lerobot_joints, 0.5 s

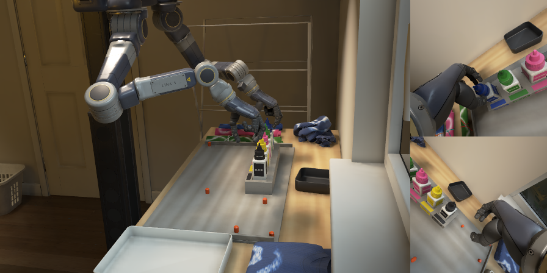R joints 85 53 -91 106 52 -62 4, 464 -298 226, 0 0 -100, 97 26 0, 37, tips 15 21 124, 24 72 125, 6 73 125, -10 40 66, -21 39 59. L joints 41 35 -87 96 5 -74 56, 491 86 150, 0 -1 -100, -100 -4 0, 37, tips 15 -21 124, 24 -73 125, 6 -73 125, -10 -40 66, -21 -39 60. Torso joints 735. Base. Camera 652 -1601 674, -22 92 -32, 97 22 -5
{"right_j1.pos": 84.7, "right_j2.pos": 53.3, "right_j3.pos": -90.9, "right_j4.pos": 106.1, "right_j5.pos": 51.6, "right_j6.pos": -61.9, "right_j7.pos": 4.4, "right_grip.pos": 38, "right_thumb_x.pos": 14.7, "right_thumb_y.pos": 21.0, "right_thumb_z.pos": 124.3, "right_index_x.pos": 24.2, "right_index_y.pos": 72.4, "right_index_z.pos": 125.0, "right_middle_x.pos": 5.9, "right_middle_y.pos": 72.8, "right_middle_z.pos": 125.4, "right_ring_x.pos": -9.7, "right_ring_y.pos": 40.2, "right_ring_z.pos": 66.1, "right_little_x.pos": -21.5, "right_little_y.pos": 38.7, "right_little_z.pos": 59.5, "left_j1.pos": 40.6, "left_j2.pos": 34.7, "left_j3.pos": -87.4, "left_j4.pos": 96.0, "left_j5.pos": 5.2, "left_j6.pos": -73.9, "left_j7.pos": 55.6, "left_grip.pos": 39, "left_thumb_x.pos": 15.1, "left_thumb_y.pos": -20.6, "left_thumb_z.pos": 124.4, "left_index_x.pos": 23.9, "left_index_y.pos": -72.7, "left_index_z.pos": 125.3, "left_middle_x.pos": 6.4, "left_middle_y.pos": -72.8, "left_middle_z.pos": 125.2, "left_ring_x.pos": -9.8, "left_ring_y.pos": -39.7, "left_ring_z.pos": 65.6, "left_little_x.pos": -21.3, "left_little_y.pos": -39.1, "left_little_z.pos": 59.7, "t1.pos": 735.0, "forward.pos": 0.0, "left.pos": 0.0, "turn_left.pos": 0.0}

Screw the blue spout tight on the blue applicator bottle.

{"right_j1.pos": 84.7, "right_j2.pos": 53.3, "right_j3.pos": -90.9, "right_j4.pos": 106.1, "right_j5.pos": 51.6, "right_j6.pos": -61.9, "right_j7.pos": 4.4, "right_grip.pos": 38, "right_thumb_x.pos": 14.6, "right_thumb_y.pos": 21.2, "right_thumb_z.pos": 124.3, "right_index_x.pos": 24.2, "right_index_y.pos": 72.3, "right_index_z.pos": 125.0, "right_middle_x.pos": 5.9, "right_middle_y.pos": 73.5, "right_middle_z.pos": 125.4, "right_ring_x.pos": -9.8, "right_ring_y.pos": 40.3, "right_ring_z.pos": 65.6, "right_little_x.pos": -21.3, "right_little_y.pos": 38.7, "right_little_z.pos": 59.6, "left_j1.pos": 40.4, "left_j2.pos": 34.9, "left_j3.pos": -87.6, "left_j4.pos": 95.8, "left_j5.pos": 5.1, "left_j6.pos": -73.9, "left_j7.pos": 55.2, "left_grip.pos": 23, "left_thumb_x.pos": 15.2, "left_thumb_y.pos": -28.1, "left_thumb_z.pos": 124.4, "left_index_x.pos": 23.9, "left_index_y.pos": -63.9, "left_index_z.pos": 125.3, "left_middle_x.pos": 6.3, "left_middle_y.pos": -64.0, "left_middle_z.pos": 125.2, "left_ring_x.pos": -9.9, "left_ring_y.pos": -39.8, "left_ring_z.pos": 65.8, "left_little_x.pos": -20.7, "left_little_y.pos": -39.4, "left_little_z.pos": 59.9, "t1.pos": 735.0, "forward.pos": 0.0, "left.pos": 0.0, "turn_left.pos": 0.0}
